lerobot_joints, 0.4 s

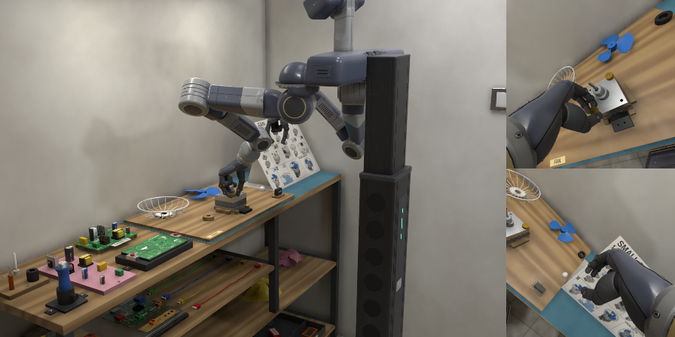R joints 68 41 -60 128 43 -101 13, 406 -236 1042, 0 0 -100, 98 21 0, 29, tips 15 25 124, 24 69 125, 6 69 125, -10 41 66, -21 39 59. L joints 20 92 -127 117 36 -73 124, 404 83 908, 0 0 -100, -99 -11 0, 9, tips 25 -35 123, 24 -62 125, 5 -56 124, -10 -42 56, -22 -41 51. Torso joints 637. Base. Camera -680 1646 1476, 52 -82 -24, -84 -53 -2
{"right_j1.pos": 67.8, "right_j2.pos": 40.7, "right_j3.pos": -59.9, "right_j4.pos": 128.5, "right_j5.pos": 43.5, "right_j6.pos": -100.8, "right_j7.pos": 13.2, "right_grip.pos": 30, "right_thumb_x.pos": 14.9, "right_thumb_y.pos": 25.0, "right_thumb_z.pos": 124.3, "right_index_x.pos": 23.7, "right_index_y.pos": 68.6, "right_index_z.pos": 125.3, "right_middle_x.pos": 6.2, "right_middle_y.pos": 69.0, "right_middle_z.pos": 125.4, "right_ring_x.pos": -9.6, "right_ring_y.pos": 40.7, "right_ring_z.pos": 65.8, "right_little_x.pos": -21.0, "right_little_y.pos": 39.5, "right_little_z.pos": 59.4, "left_j1.pos": 20.4, "left_j2.pos": 91.7, "left_j3.pos": -127.4, "left_j4.pos": 116.8, "left_j5.pos": 35.8, "left_j6.pos": -73.0, "left_j7.pos": 123.7, "left_grip.pos": 10, "left_thumb_x.pos": 25.0, "left_thumb_y.pos": -34.5, "left_thumb_z.pos": 123.2, "left_index_x.pos": 24.3, "left_index_y.pos": -62.3, "left_index_z.pos": 125.3, "left_middle_x.pos": 5.0, "left_middle_y.pos": -55.7, "left_middle_z.pos": 124.0, "left_ring_x.pos": -9.8, "left_ring_y.pos": -42.3, "left_ring_z.pos": 56.1, "left_little_x.pos": -21.8, "left_little_y.pos": -41.5, "left_little_z.pos": 50.7, "t1.pos": 636.8, "forward.pos": 0.0, "left.pos": 0.0, "turn_left.pos": 0.0}

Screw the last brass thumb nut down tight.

{"right_j1.pos": 67.8, "right_j2.pos": 40.7, "right_j3.pos": -59.9, "right_j4.pos": 128.5, "right_j5.pos": 43.5, "right_j6.pos": -100.8, "right_j7.pos": 13.2, "right_grip.pos": 30, "right_thumb_x.pos": 15.0, "right_thumb_y.pos": 25.2, "right_thumb_z.pos": 124.4, "right_index_x.pos": 23.6, "right_index_y.pos": 68.1, "right_index_z.pos": 126.0, "right_middle_x.pos": 6.2, "right_middle_y.pos": 69.4, "right_middle_z.pos": 125.4, "right_ring_x.pos": -9.6, "right_ring_y.pos": 40.8, "right_ring_z.pos": 65.4, "right_little_x.pos": -21.7, "right_little_y.pos": 39.5, "right_little_z.pos": 59.5, "left_j1.pos": 20.2, "left_j2.pos": 91.7, "left_j3.pos": -127.2, "left_j4.pos": 116.7, "left_j5.pos": 36.0, "left_j6.pos": -72.9, "left_j7.pos": 123.7, "left_grip.pos": 17, "left_thumb_x.pos": 23.9, "left_thumb_y.pos": -31.6, "left_thumb_z.pos": 123.1, "left_index_x.pos": 24.3, "left_index_y.pos": -65.3, "left_index_z.pos": 125.2, "left_middle_x.pos": 5.0, "left_middle_y.pos": -59.4, "left_middle_z.pos": 124.0, "left_ring_x.pos": -9.8, "left_ring_y.pos": -41.9, "left_ring_z.pos": 56.0, "left_little_x.pos": -21.3, "left_little_y.pos": -41.1, "left_little_z.pos": 51.3, "t1.pos": 636.8, "forward.pos": -0.2, "left.pos": 0.0, "turn_left.pos": 0.0}
